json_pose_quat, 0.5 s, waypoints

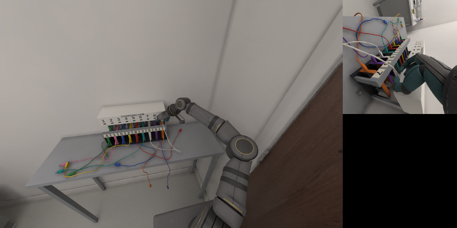R 590 81 1033, 50 -1 -87, 3 100 0, 8, tips 15 24 91, 15 54 92, 5 36 61. Base. Camera 26 140 1503, 79 -17 -59, -21 -98 0
{"arm": {"position": [0.590, 0.081, 1.033], "rotation": [0.258, 0.013, 0.966, -0.001], "gripper": 0.008, "thumb": [0.015, 0.024, 0.091], "index": [0.015, 0.054, 0.092], "middle": [0.005, 0.036, 0.061]}, "base": [0.000, 0.000, 0.000]}

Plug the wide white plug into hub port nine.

{"arm": {"position": [0.593, 0.082, 1.028], "index": [0.014, 0.054, 0.092], "middle": [0.005, 0.036, 0.062]}}
